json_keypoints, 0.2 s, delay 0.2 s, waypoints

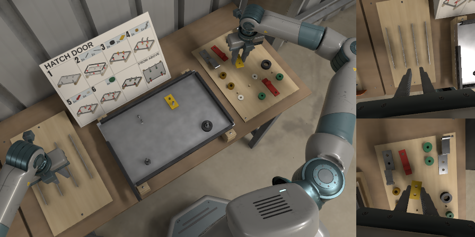R 604 -431 54, 0 0 -100, -30 -96 0, 31. L 518 369 137, 0 0 -100, 0 -100 0, 26. Base. Camera 139 155 1169, 31 -20 -93, -53 -85 0
{"right": {"points": [603.5, -431.2, 173.6, 611.4, -406.9, 53.7, 596.5, -455.4, 53.6]}, "left": {"points": [517.8, 369.2, 256.9, 518.2, 346.2, 136.9, 518.1, 392.0, 136.9]}, "base": [0.0, 0.0, 0.000]}

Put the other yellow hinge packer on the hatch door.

{"right": {"points": [601.4, -300.3, 207.0, 603.1, -290.3, 87.0, 598.8, -310.2, 87.1]}, "left": {"points": [518.0, 370.1, 256.6, 518.5, 346.7, 136.7, 518.2, 392.4, 136.5]}, "base": [0.0, -0.1, 0.000]}
